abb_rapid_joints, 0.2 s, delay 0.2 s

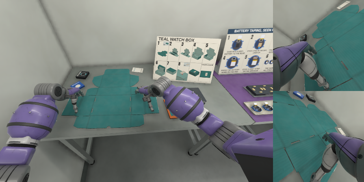R joints 36 33 -29 97 30 -68 16, 505 -192 876, -5 -1 -100, 97 23 -5, 96, tips 15 -37 106, 21 130 107, 4 130 108, -13 131 104. L joints 50 19 -24 73 28 -65 2, 600 172 892, -2 0 -100, -97 26 2, 72, tips 15 12 123, 15 -106 123, 6 -44 74, -10 -40 66. Torso joints 511. Base. Head -17 46. Camera 113 -24 1407, 67 -21 -72, -29 -96 0
T_ROB_R: MoveAbsJ [36.5,32.6,-28.8,97.2,29.8,-67.9,16.2], vmax, fine, tool0;
T_ROB_R: g_MoveTo 96.0;
T_ROB_R: Set_thumb [14.9,-36.6,106.1];
T_ROB_R: Set_index [20.9,129.8,107.2];
T_ROB_R: Set_middle [4.0,129.7,108.5];
T_ROB_R: Set_ring [-12.7,131.0,104.5];
T_ROB_L: MoveAbsJ [50.5,18.8,-24.3,73.2,28.5,-65.4,1.7], vmax, fine, tool0;
T_ROB_L: g_MoveTo 71.8;
T_ROB_L: Set_thumb [15.5,12.2,122.9];
T_ROB_L: Set_index [15.3,-105.7,123.5];
T_ROB_L: Set_middle [6.2,-43.5,74.1];
T_ROB_L: Set_ring [-9.9,-40.4,66.1];
Set_torso [510.5];
Set_base [0.0,0.0,0.0];
Set_head [-17.1,45.8];

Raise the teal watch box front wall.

T_ROB_R: MoveAbsJ [35.2,31.9,-26.3,98.0,23.1,-72.0,25.6], vmax, fine, tool0;
T_ROB_R: Set_thumb [15.0,-36.8,105.9];
T_ROB_R: Set_index [21.0,129.9,107.4];
T_ROB_R: Set_middle [4.0,129.9,108.4];
T_ROB_R: Set_ring [-12.6,130.7,104.3];
T_ROB_L: MoveAbsJ [56.6,17.1,-24.6,61.3,30.5,-62.4,-3.5], vmax, fine, tool0;
T_ROB_L: g_MoveTo 71.9;
T_ROB_L: Set_thumb [15.3,12.2,122.9];
T_ROB_L: Set_index [15.1,-106.1,124.1];
T_ROB_L: Set_middle [6.2,-43.5,74.9];
T_ROB_L: Set_ring [-9.9,-40.4,66.5];
